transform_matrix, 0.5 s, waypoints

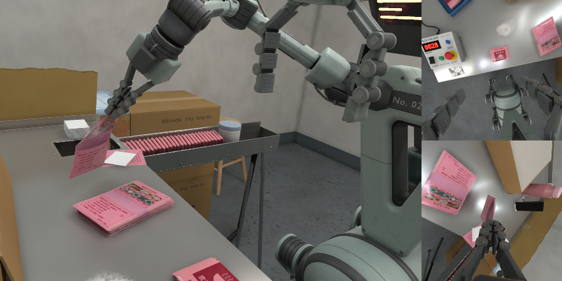R 664 -332 934, 37 -46 -81, 50 -64 59, 2. L 593 67 1040, 0 0 -100, 0 -100 0, 116. Camera 891 308 1121, -56 -76 -34, -82 56 9
right matrix: 0.786 0.495 0.369 0.664 0.618 -0.636 -0.462 -0.332 0.006 0.591 -0.807 0.934; gripper: 0.002
left matrix: 1.000 0.000 0.000 0.593 0.000 -1.000 -0.001 0.067 0.000 0.001 -1.000 1.040; gripper: 0.116

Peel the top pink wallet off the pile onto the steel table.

right matrix: 0.647 0.475 0.596 0.660 0.762 -0.404 -0.506 -0.333 0.000 0.782 -0.623 0.924; gripper: 0.000
left matrix: 1.000 0.000 0.000 0.593 0.000 -1.000 0.000 0.067 0.000 0.000 -1.000 1.040
